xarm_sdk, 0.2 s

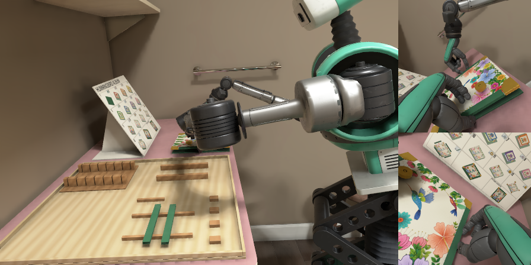R 605 -365 25, -1 -2 -100, 98 22 -1, 5, tips 13 32 124, 15 62 126, 6 44 75, -10 40 66, -22 39 59. L 559 -175 29, 10 -40 -91, -22 88 -41, 29, tips 14 -20 125, 23 -64 126, 6 -65 125, -10 -40 66, -21 -39 59. Base. Camera 183 928 385, 31 -91 -26, -95 -31 -7
right.set_servo_cartesian([605.0, -364.9, 25.2, -179.4, 1.0, 102.5])
right.set_gripper_position(48)
right.move_thumb(13.3, 32.4, 123.9)
right.move_index(15.2, 61.9, 125.6)
right.move_middle(6.1, 43.7, 74.6)
right.move_ring(-9.6, 40.0, 65.8)
right.move_little(-21.6, 39.3, 59.4)
left.set_servo_cartesian([558.9, -174.7, 29.3, -155.6, -0.1, -166.1])
left.set_gripper_position(259)
left.move_thumb(14.2, -20.3, 125.5)
left.move_index(23.2, -64.3, 125.6)
left.move_middle(6.1, -64.7, 125.3)
left.move_ring(-9.7, -40.0, 66.0)
left.move_little(-21.0, -39.2, 59.4)
base.move(0.0, 0.0, 0.0)

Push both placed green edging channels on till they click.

right.set_servo_cartesian([603.7, -357.3, 25.6, -179.5, 0.4, 103.2])
right.set_gripper_position(37)
right.move_thumb(22.3, 31.6, 124.8)
right.move_index(16.3, 56.9, 125.3)
right.move_middle(6.1, 43.6, 74.5)
right.move_ring(-9.6, 39.9, 65.7)
right.move_little(-21.3, 39.4, 59.1)
left.set_servo_cartesian([557.5, -181.2, 34.0, -154.6, -0.1, -166.2])
left.set_gripper_position(123)
left.move_thumb(17.2, -58.3, 112.5)
left.move_index(23.2, -64.5, 125.7)
left.move_middle(6.0, -64.5, 125.3)
left.move_ring(-9.7, -39.9, 66.0)
left.move_little(-21.6, -39.0, 59.4)
base.move(0.0, 0.1, 0.0)
